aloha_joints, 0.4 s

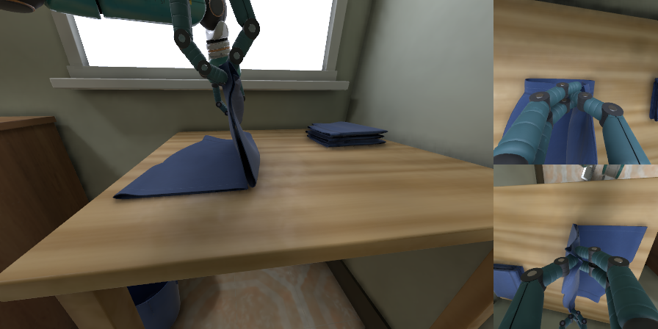R joints 139 21 -78 86 105 -99 -20, 414 104 936, 9 -18 -98, -39 90 -20, 0, tips 0 -5 141, 12 6 144, -12 7 144. L joints 110 58 -68 77 -98 78 -26, 686 183 861, 30 -8 -95, 30 -94 18, 0, tips 0 -2 142, 12 0 145, -12 3 144. Torso joints 351. Base. Head 13 23. Camera 181 21 908, 90 21 -38, 23 -97 0
[1.914, 1.010, -1.179, 1.342, -1.713, 1.365, -0.461, 0.00, 0.000, -0.002, 0.142, 0.012, 0.000, 0.145, -0.012, 0.003, 0.144, 2.427, 0.374, -1.366, 1.499, 1.831, -1.733, -0.341, 0.00, 0.000, -0.005, 0.141, 0.012, 0.006, 0.144, -0.012, 0.007, 0.144, 0.351, 0.000, 0.000, 0.000, 0.228, 0.395]

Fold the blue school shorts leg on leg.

[1.804, 1.129, -1.126, 1.450, -1.675, 1.241, -0.475, 0.00, 0.000, -0.010, 0.138, 0.012, 0.009, 0.141, -0.012, 0.009, 0.141, 2.449, 0.184, -1.422, 1.361, 1.800, -1.742, -0.308, 0.00, 0.000, 0.017, 0.127, 0.012, -0.012, 0.134, -0.012, -0.013, 0.134, 0.351, 0.000, 0.000, 0.000, 0.228, 0.395]
